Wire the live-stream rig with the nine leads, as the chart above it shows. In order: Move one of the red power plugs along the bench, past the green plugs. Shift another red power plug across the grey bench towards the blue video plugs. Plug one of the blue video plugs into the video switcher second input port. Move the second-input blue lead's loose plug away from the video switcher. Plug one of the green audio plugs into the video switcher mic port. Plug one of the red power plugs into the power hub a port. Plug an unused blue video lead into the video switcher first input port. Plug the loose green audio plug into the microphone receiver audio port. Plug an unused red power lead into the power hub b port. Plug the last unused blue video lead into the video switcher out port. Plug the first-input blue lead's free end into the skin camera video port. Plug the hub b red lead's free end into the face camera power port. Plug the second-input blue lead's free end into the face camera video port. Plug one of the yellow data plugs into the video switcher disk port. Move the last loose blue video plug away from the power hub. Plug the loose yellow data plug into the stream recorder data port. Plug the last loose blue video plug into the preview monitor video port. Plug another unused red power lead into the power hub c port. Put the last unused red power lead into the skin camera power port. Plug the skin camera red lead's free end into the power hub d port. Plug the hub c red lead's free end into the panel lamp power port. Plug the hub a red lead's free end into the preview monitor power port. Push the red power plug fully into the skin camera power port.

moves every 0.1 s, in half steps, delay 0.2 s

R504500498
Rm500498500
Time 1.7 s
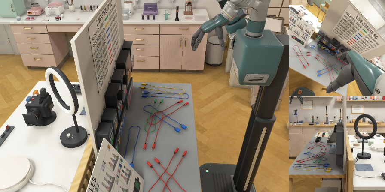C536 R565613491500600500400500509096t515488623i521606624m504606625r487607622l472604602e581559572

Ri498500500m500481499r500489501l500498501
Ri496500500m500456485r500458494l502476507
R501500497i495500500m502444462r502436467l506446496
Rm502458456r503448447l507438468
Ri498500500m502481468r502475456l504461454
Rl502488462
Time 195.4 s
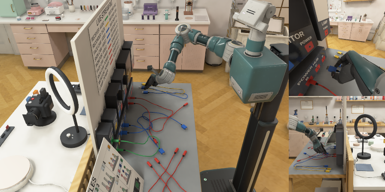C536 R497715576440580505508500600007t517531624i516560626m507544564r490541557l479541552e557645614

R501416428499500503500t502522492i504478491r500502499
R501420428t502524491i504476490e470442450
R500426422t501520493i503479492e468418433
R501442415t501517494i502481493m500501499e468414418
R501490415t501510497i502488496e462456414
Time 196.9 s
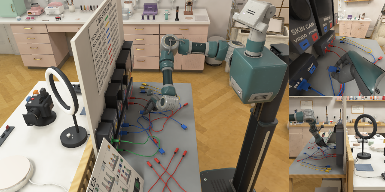C536 R495721518439579506509500600007t516531624i516560625m507546562r490543556l478541551e531639558

R453518502t502519494i503481493
R475504502t502521493i504478492
R494500500t502519494i503480493
Rt501512497i502487496
Rt501510497i500489496
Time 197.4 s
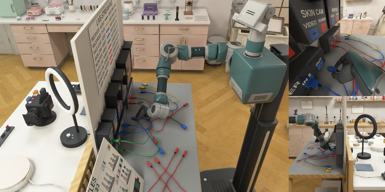C536 R484729518439579506509500600007t516531624i517560626m507546562r490543556l478541551e530648553

hold
R496498500500502500500t501511497
R481498501503506501500
R471498503505508502500
R473498503504506500500
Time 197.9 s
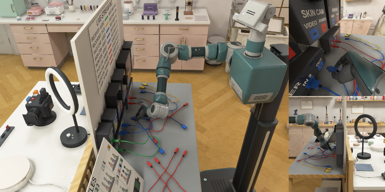C536 R483728518439579507510500599007t516531624i515561626m507546562r490543556l478541551e530648553

R479498502
R485498500
R491500499501500502500
R496500500500500504500
Rt502512497i502488496
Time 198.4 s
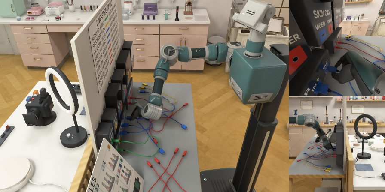C536 R477728519439578510514497599007t516531624i515560626m507546562r490543556l478541551e530649551

R498498501t502515496i502485495
Rt503517495i503483494
R498498501t503519494i503481493
R498498501501500502500t503522492i504478491
R496498500t505531486i506469485m500499501
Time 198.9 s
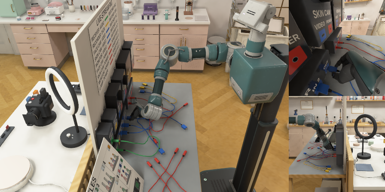C536 R476728519438577510513498599007t515531624i515560626m507546562r490543556l478541551e530650551

R491498499t506536483i508464481
R487498499t506536482i508463480
hold
R489496500t507535483
hold
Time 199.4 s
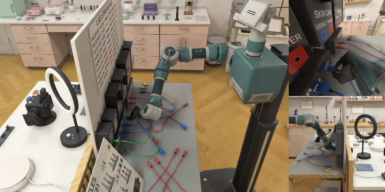C536 R475728519437577511513497599005t514533623i515561626m507545563r490543556l478541551e530650550

R491498499
hold
hold
R488498498t509535482i508461478m500501499
R484498498t510536481i509460477
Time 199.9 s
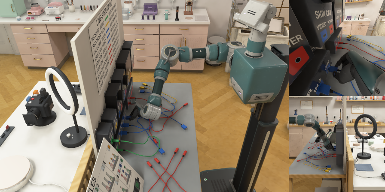C536 R475728519438577511514497599004t513533623i515561626m507545563r490543556l478541551e530650550

R485498495
R485496495
R485494495t509535482
hold
R488500498t510533483
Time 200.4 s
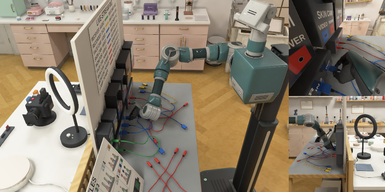C536 R474728518438577511514497599004t513535622i515563626m507546562r490543556l478541551e530650549

R490504502
hold
R488498498i510458476
hold
hold
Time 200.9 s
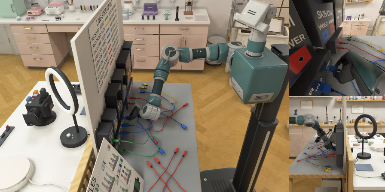C536 R474728518438577511514497599004t514535622i515563626m507546562r490543556l478541551e530650549

hold
R495498498t509529487i508463481
R501498497t504513496i503483495
R504502498499498507500t499500500i500501500
R506506500499498513500t499500500
R515506500498498516500t500499500i500502500
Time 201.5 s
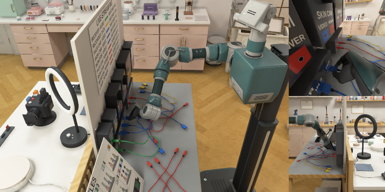C536 R475728518437577511514497599005t515534623i515563626m507546562r490543556l478541551e530650549

R523504499498498516500t500498499i500501499e500516511
R519502499t500497499i500502499
Ri500502499
Rt500498500m500499503r500499502l500499501
Rt501499501i500500501m500499505r500498503l501498502
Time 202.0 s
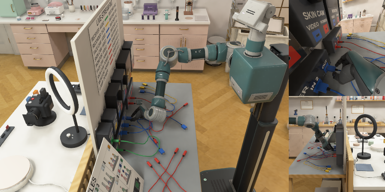C536 R477729518429570508512500599009t514531622i515566626m507546562r490543556l478541551e530652551

R504498498t501499501i500499500m500498507r500497504l500498505
Rt501499501m500500502r500498503
Rt501500501i500494499m499500507r500499507l500500506
Rt500502501i500495500
R503498501t500502501i500495500l501500503
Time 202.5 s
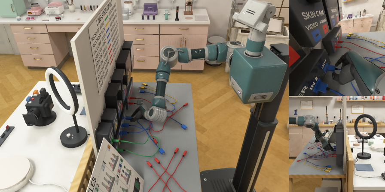C536 R478729518429570508512500599011t514529623i515567625m507544568r490540560l478539555e530652551

Rt500503501i500501500m500500502
R499498498t500504500
R496496495t501503499i501496499
R493496494t501513495i502484495m500500498r500501498l500500498
R491496495501502502500t502518493i503478493m500500497r500500497
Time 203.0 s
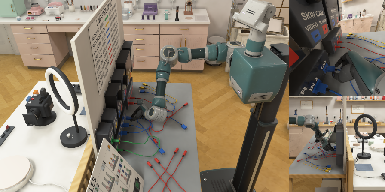C536 R478729519429570508512500599008t515531625i515564626m506544574r490540566l479539559e530652552

R490498496t503519493i504479493m500500497l501500497
R488498496t504522491i505475490m500500497r500500497
R486498497t505526489i506471487m500500497r500500497l501501498
R488500498t506528487i501466483m500500497l500500498
Rt507526487i497467482m500500497r500500497l500500498
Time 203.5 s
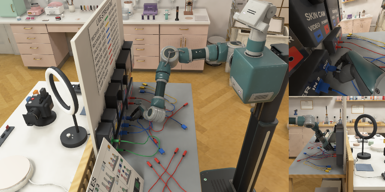C536 R476729518429570510513500599004t513535623i520563626m506544571r490540563l479539557e530652550

R504500498500498500500t508528485i504465480m500500497l500500498
R508498503t507525487i504471484m500500497r500501497l500501498
R508498503t507519492i503479490m500500497r500501497l500501498
Rt505512496i501488495m500500497l500501498
Rt505506498i500493497m500500497r499501498l500501498
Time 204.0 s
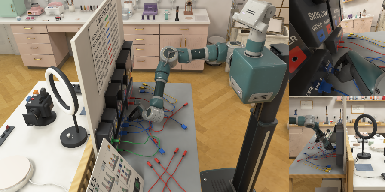C536 R475729518429570509513500599000t511538622i517556624m506544566r491540559l479540553e530652550

Rt505505498i500495498m500501498
Rt504505498r499502499l500501499
Rt503507498i501494498
Rt503512496i502489496
Ri502488495r500501500
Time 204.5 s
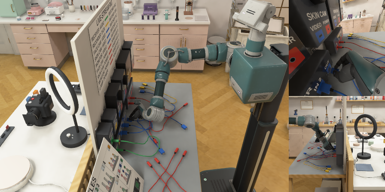C536 R475729518429570509513500599000t514537623i516556624m506545562r490542556l478542551e530652551

Rt502509497i501492497m500500502r500500501l500499501
Rt501499500i500502500m500497504r500497503l501499504
Rt501490501i499511501m500499509r500498506l500499505
Rt501487502i499513502m500499510r500498509l501498505
Ri499511501l500499503
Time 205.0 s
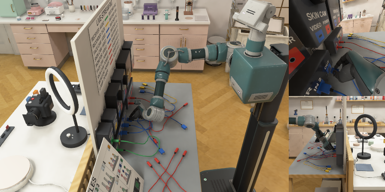C536 R475729518429570509513500599000t514537623i516556624m506544564r490542557l478541552e530652551

Rm500501503r500500504
Rm500501502r500500502l500500502
hold
hold
Rl501500501
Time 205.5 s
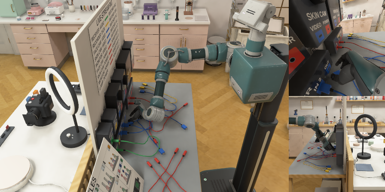C536 R475729518429570509513500599017t515524625i515570625m507544574r490540566l478540558e530652551

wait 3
R510492502500490500500t500502499i500501500
R518486506500482500500t500507498i500496499m500500499r500501499
R524482510499474498500t500501500i500499501
R522484510500470496500t500506499i500495499
R518490512501468493500t501515496i502485496m500500497r500500497l500500498
R515494511502468490500t500498500i499500500m500500501r500500501l500499501
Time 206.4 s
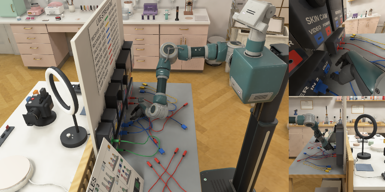C536 R478727519429570501501500600013t515528624i515568625m507544574r490540566l479540559e530648556

R514496512502468490500i499505501
R511496511502470488500r500500502
R511498511502472490500
R512498508503474492500e511492543
R509498507503478492500e511502543
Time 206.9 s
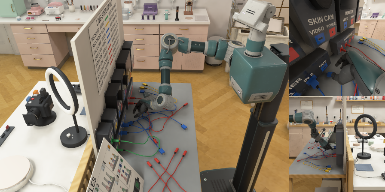C536 R482725522437576482472500596013t515527624i515567625m507544574r490540566l479539560e532640568

R507498506502484495500e510504535
R505498502501490497500e506504519
hold
hold
hold
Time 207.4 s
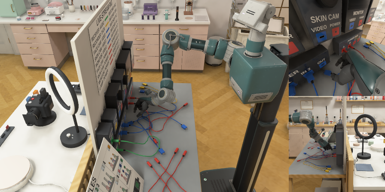C536 R484725524446580473456500590015t515526624i515568625m507544575r490540566l479539560e534640577

R503498503500494500500
R502498506500488500500
hold
hold
hold
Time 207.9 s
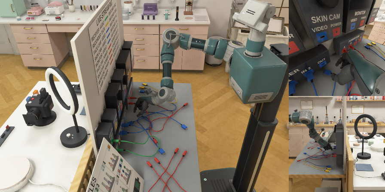C536 R484725524447580471451500587015t515526624i515568625m507544575r490540566l479539560e535639579

hold
hold
R488518492
R473538483
R471550477
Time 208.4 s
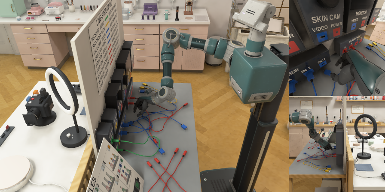C536 R484725524448580470451500587015t515526624i515568625m507544575r490540566l479539560e535639580

R477550481
R489544489500498500500
R497532499
R502516499
R504506498
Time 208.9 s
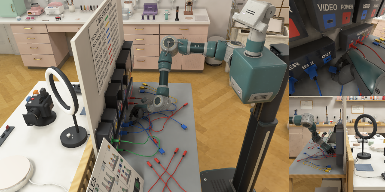C536 R477737520448580470450500587015t515526624i515568625m507544575r490540566l479539560e533648573

Rt499505499i500496499m500500499r500500499l500501499
Rt500513497i502488497m500500497r500500497l501501498
Rt501521494i503480494l501500497
R503500501t501521494i503481494m500500497r500500497l501500497
Rt500519494m500500497r500500497
